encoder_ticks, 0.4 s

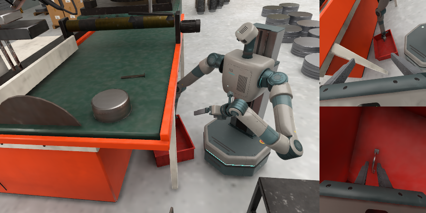R joints 26 44 -112 43 21 -11 94, 314 -634 41, 16 -25 -95, 21 95 -22, 29. L joints 63 40 -37 115 -74 83 -53, 528 78 829, -4 -77 -63, -84 36 -39, 128. Torso joints 402. Camera 1271 695 1612, -45 -66 -60, -79 61 -8
2341,2551,768,2534,2287,1921,3123,29,2763,2501,1626,3358,1204,2991,1441,128,402

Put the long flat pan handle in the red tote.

2295,2689,949,2710,2143,2022,3096,29,2763,2501,1626,3358,1204,2991,1441,128,402
